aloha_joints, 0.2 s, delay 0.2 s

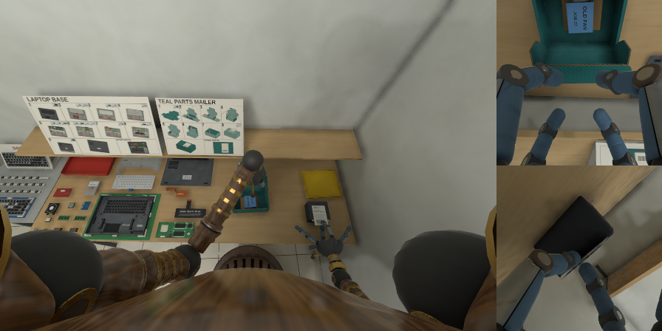R joints -41 -41 18 69 34 37 -6, 335 -421 78, 93 0 -38, 38 -1 93, 5, tips 0 -11 179, 146 0 157, 0 13 180, -146 0 157. L joints -23 2 -12 108 -8 -99 -10, 527 -15 298, 24 2 -97, -72 68 -16, 65, tips 0 42 179, 43 1 179, 1 -42 179, -43 1 179. Torso joints 721. Base. Head 0 60. Camera 99 -3 1169, 50 0 -87, 0 -100 0
[-0.397, 0.032, -0.207, 1.884, -0.142, -1.722, -0.175, 0.33, 0.000, 0.042, 0.179, 0.043, 0.001, 0.179, 0.001, -0.042, 0.179, -0.043, 0.001, 0.179, -0.714, -0.720, 0.318, 1.208, 0.600, 0.644, -0.107, 0.02, 0.000, -0.011, 0.179, 0.146, 0.000, 0.157, 0.000, 0.013, 0.180, -0.146, 0.000, 0.157, 0.721, 0.000, 0.000, 0.000, 0.001, 1.050]

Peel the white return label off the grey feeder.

[-0.373, 0.125, -0.182, 1.799, -0.071, -1.787, -0.207, 0.34, 0.000, 0.043, 0.179, 0.042, 0.000, 0.179, 0.000, -0.042, 0.178, -0.043, 0.000, 0.179, -0.705, -0.732, 0.310, 1.223, 0.600, 0.644, -0.109, 0.00, 0.000, -0.004, 0.176, 0.142, 0.000, 0.161, 0.000, 0.002, 0.175, -0.142, 0.000, 0.161, 0.721, 0.000, 0.000, 0.000, -0.001, 1.049]
